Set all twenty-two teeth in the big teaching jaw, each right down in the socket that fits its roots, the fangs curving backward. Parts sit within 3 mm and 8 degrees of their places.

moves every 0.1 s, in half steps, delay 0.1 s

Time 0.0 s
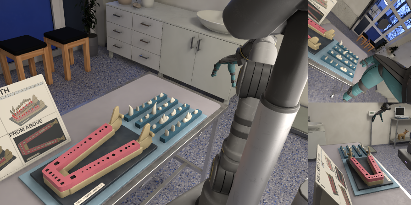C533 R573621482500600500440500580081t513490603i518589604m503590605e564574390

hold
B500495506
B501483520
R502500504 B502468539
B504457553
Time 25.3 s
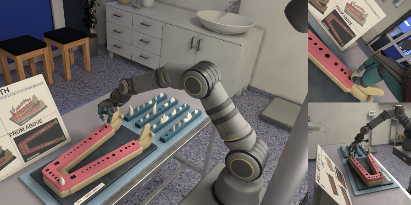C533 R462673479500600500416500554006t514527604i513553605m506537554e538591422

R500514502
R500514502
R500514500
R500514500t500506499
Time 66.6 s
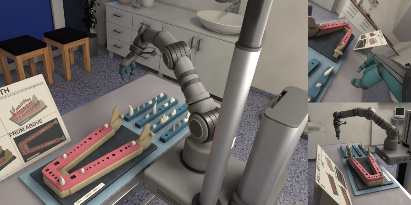C533 R482653534500600500422500437013t513522604i512558605m506536562e526598479

R598622515500468500500
R572628510500478498500
R545614505500486498500
R522590502
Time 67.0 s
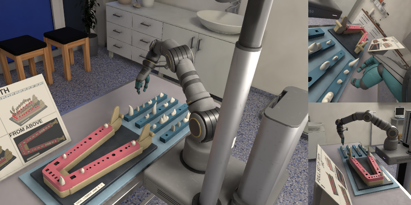C533 R498675537500600499435499424013t513522604i512558605m506536562e530605486

R510554499
hold
hold
hold
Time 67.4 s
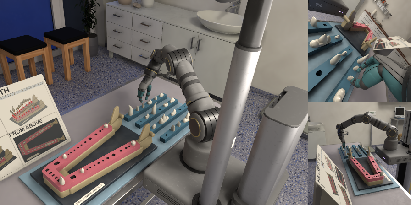C533 R500682537500600499436499423013t513522604i512558605m506536562e530608488

hold
hold
hold
hold
R498500498
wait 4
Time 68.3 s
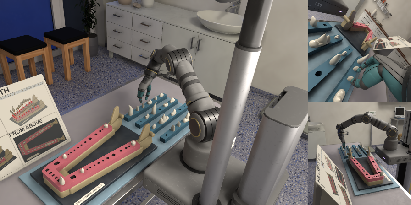C533 R499682536500600500436500423013t513522604i512558605m506536562e530608488

R500516500
R500532500502500500500
R500540500
R500538500t500502500i501497500
R500526500t500504500i501495500
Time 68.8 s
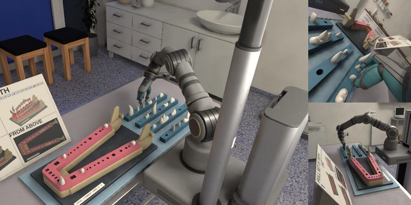C533 R499686536500600500436500423013t513522604i512558605m506536562e529609488

R500518500
Rt500503500i500495500
Rt500503500i500495500
Rt500503500i500495500
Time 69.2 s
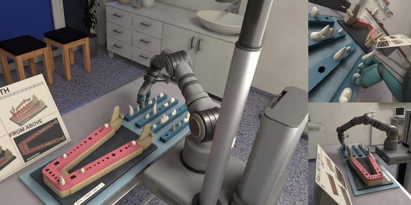C533 R499690536500600500436500423007t513525604i513553605m506536562e529611489

Rt500503500i501495500
Rt499504500i500497500
Rt500502499i501496498
Rt500506498i501492497m500500498
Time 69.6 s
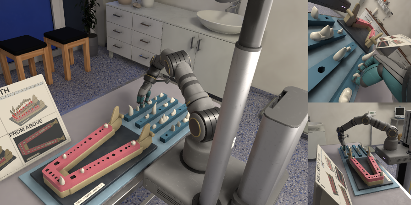C533 R499690536500600500436500423003t513527604i513549606m506536562e529611489

Rt501505498m500500497
Ri501495499
Rt501504499m500500497
R500490500
